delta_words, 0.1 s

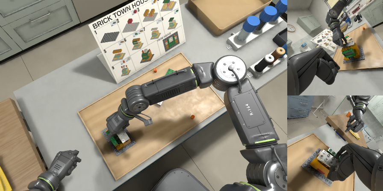R -89 794 173, 0 100 0, -82 0 -57, 17, tips 14 18 91, 14 58 92, 6 38 53, -8 36 47, -19 35 43. L -223 757 62, 20 95 25, -37 31 -87, 0, tips 17 -36 68, 15 -37 103, 5 -37 62, -8 -34 55, -19 -32 50. Base. Camera 1733, 1 93 38, 100 -1 0

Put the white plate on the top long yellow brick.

R right 1 down 1 tipnear 2 tipright 2 close 15t500507497i502491496m500500500r500500500l500500500 L right 0 tipaway 0t500499500i500498500m500500500r500500500l500500500 B500500500
